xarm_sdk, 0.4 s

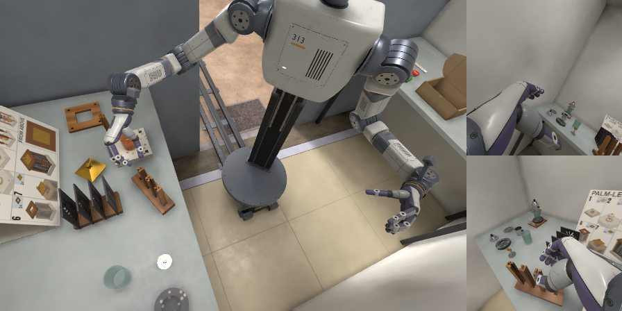R 537 -376 203, 24 64 -73, 93 -36 0, 27, tips 15 25 124, 21 68 125, 4 67 125, -13 68 122, -28 70 109. L 384 360 257, 43 -88 -19, -85 -34 -40, 96, tips 15 12 123, 21 -106 124, 4 -106 125, -13 -107 122, -28 -104 102. Base. Camera 783 -21 855, -52 -10 -85, -38 92 12
right.set_servo_cartesian([536.5, -375.6, 203.4, -180.0, -42.8, 69.1])
right.set_gripper_position(241)
right.move_thumb(14.9, 25.5, 124.5)
right.move_index(21.4, 67.9, 125.1)
right.move_middle(4.0, 67.5, 125.3)
right.move_ring(-12.6, 68.4, 121.8)
right.move_little(-28.0, 70.2, 109.4)
left.set_servo_cartesian([384.0, 359.9, 256.6, -115.9, -63.9, -130.2])
left.set_gripper_position(850)
left.move_thumb(15.0, 12.0, 123.1)
left.move_index(21.1, -105.6, 124.2)
left.move_middle(4.0, -106.2, 125.3)
left.move_ring(-12.6, -106.9, 121.5)
left.move_little(-28.1, -104.4, 102.2)
base.move(0.0, 0.0, 0.0)

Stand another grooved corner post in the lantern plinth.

right.set_servo_cartesian([542.2, -362.4, 167.1, -179.9, -42.9, 69.2])
right.set_gripper_position(242)
right.move_thumb(15.4, 25.7, 124.5)
right.move_index(21.4, 67.6, 125.2)
right.move_middle(4.0, 67.9, 125.3)
right.move_little(-27.9, 70.3, 109.4)
left.set_servo_cartesian([384.1, 359.9, 256.5, -115.9, -63.9, -130.2])
